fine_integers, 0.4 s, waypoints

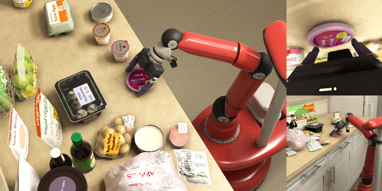R 425 -115 932, 68 -2 -73, 3 100 0, 106. Camera 780 805 2428, -20 -48 -85, -89 44 -4
42461,-11483,93234,396,23931,-167,10554

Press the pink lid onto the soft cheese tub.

44103,-6422,98185,-2705,24312,801,9763
